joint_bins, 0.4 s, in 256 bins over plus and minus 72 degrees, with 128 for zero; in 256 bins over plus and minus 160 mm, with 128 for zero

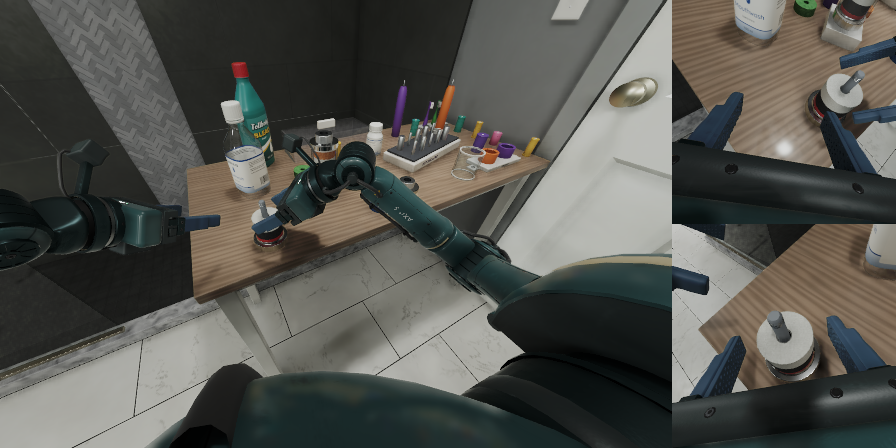R joints 43 31 -34 118 -118 73 0, 489 -43 82, 44 69 -58, 84 -54 -1, 84. L joints 63 50 -55 125 59 -60 -151, 492 87 113, 61 -56 -56, -67 -74 2, 80. Torso joints 247. Base. Head -23 42. Camera 107 -32 371, 69 -29 -67, -38 -92 0

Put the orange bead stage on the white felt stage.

138 140 143 131 151 140 128 194 128 128 128 128 128 128 128 185 128 128 128 128 128 128
